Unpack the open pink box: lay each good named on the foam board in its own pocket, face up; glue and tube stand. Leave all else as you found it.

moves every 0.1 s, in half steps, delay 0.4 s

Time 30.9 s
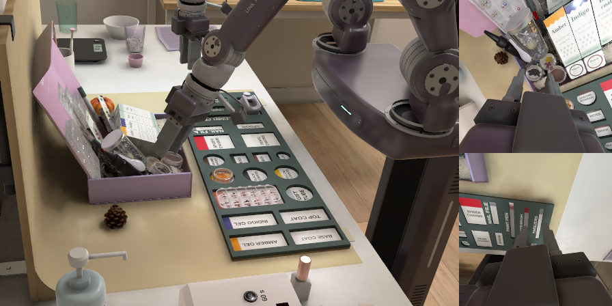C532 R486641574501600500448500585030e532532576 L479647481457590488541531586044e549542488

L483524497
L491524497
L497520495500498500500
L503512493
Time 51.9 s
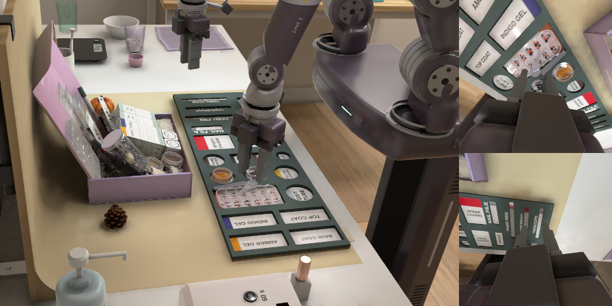C532 R486641574501600500448500585030e533532576 L523659483500600499420500560034e553539485

hold
L502498499500500500497
L503498501500500500496
hold
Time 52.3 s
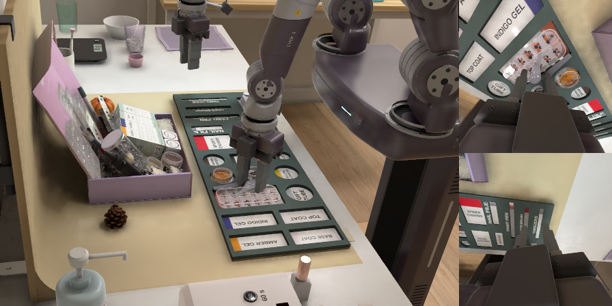C532 R486641574501600500448500585030e533532576 L523665483500600500420500560034e550543484

L502498499500500500497
L502498499
L502498499500500500497
hold
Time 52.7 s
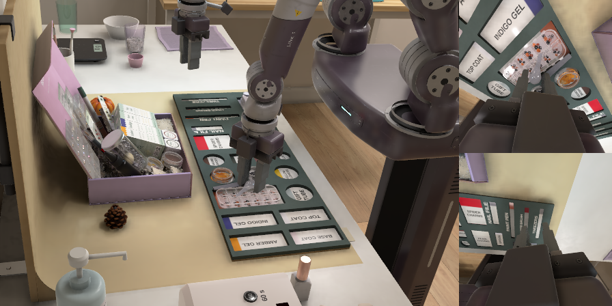C532 R486641574501600500448500585030e533532576 L523665483500600500420500560030e550543484

L502500499500500500497
hold
hold
hold
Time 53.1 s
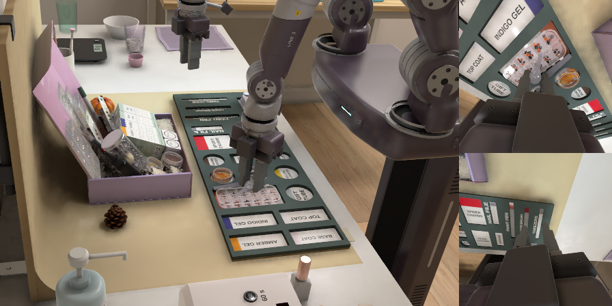C532 R486641574501600500448500585030e533532576 L523665483500600500420500560024e550543484

hold
L501488502
L502476506501502502500
L505468535501510502500
L508468569500520500500
L512478600499532498500
L514490621501538497500
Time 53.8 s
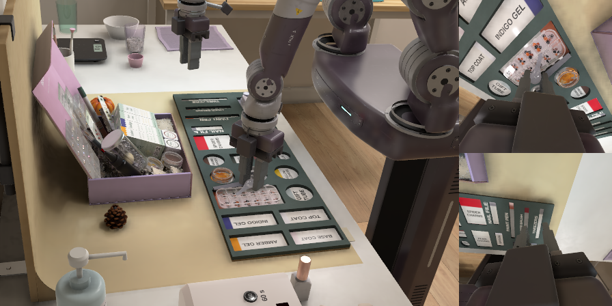C532 R486641574501600500448500585030e533532576 L523663483500600500420500560023e550542484

L515498630503542498500
L514498633503546498500
L515498630503546498500
L516498631503542498500
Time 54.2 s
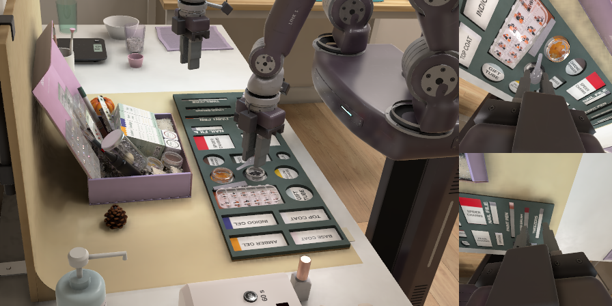C532 R486641574501600500448500585030e533532576 L525658499500600499432500573023e554538493

L515500630503534498500
L513500624504528499500
L511510596504518499500
L510520565504512499500
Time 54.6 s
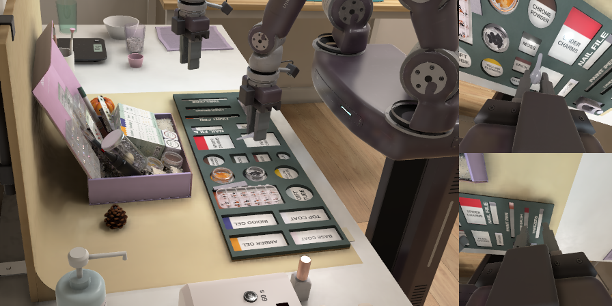C532 R486641574501600500448500585030e533532576 L527658527501600499458501591023e557540509

L507516532
hold
hold
hold
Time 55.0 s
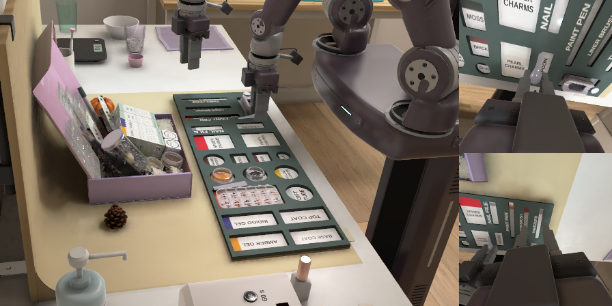C532 R486641574501600500448500585030e533532576 L529658548502600500473501596023e559545522

L501512502503498501500
L499522503503494501500
L499524503
L500518500503498501512
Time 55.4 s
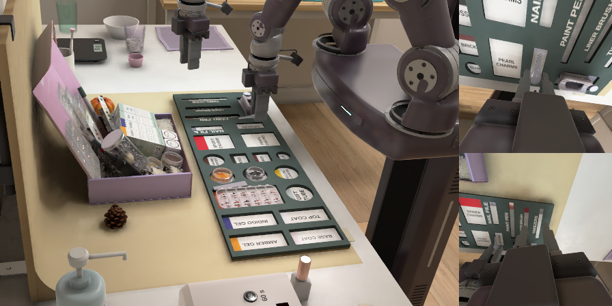C532 R486641574501600500448500585030e533532576 L529661552502600501475499597023e558547525

L503510498
L503502498500500500500
hold
hold
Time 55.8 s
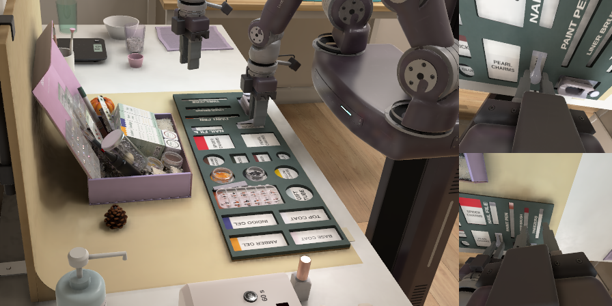C532 R486641574501600500448500585030e533532576 L529665553502600502473498596023e557549526

hold
L502488499
L499476496500504500504
L493466471501520502500
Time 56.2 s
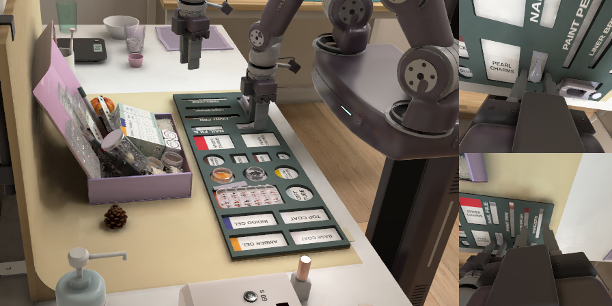C532 R486641574501600500448500585030e533532576 L529666553502600503473498596035e556550526

L487464444501536502508
L484474422501550502500
L480486412499556503508
L479492411499560503500
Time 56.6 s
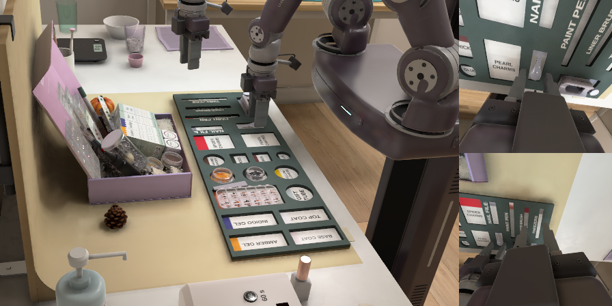C532 R486641574501600500448500585030e533532576 L529663552502600503476498597039e557549525

L479494415498560501508
L483494420498560501500
L483496425498560501508
L483496425498562501500
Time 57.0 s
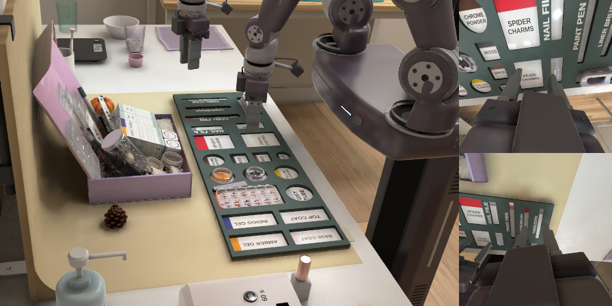C532 R486641574501600500448500585030e533532576 L525658536501600503512497599055e556543516

L482494423498560504508
L479494415498560504500
L478494406498560501500
L476494396498554501500
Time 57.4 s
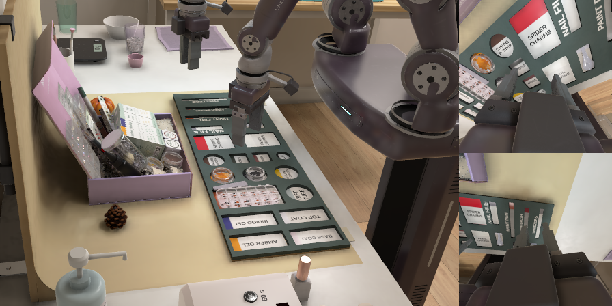C532 R486641574501600500448500585030e533532576 L521657519502600502553497585071e554541506

L475496394498546501500
L479508415498534501500
L487520444498520501500
L495518472498508501500
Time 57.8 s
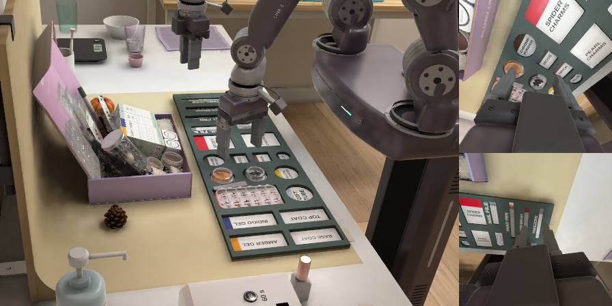C532 R486641574501600500448500585030e533532576 L516656501501600502584498555079e552540496

hold
hold
L501498502498500501500
hold
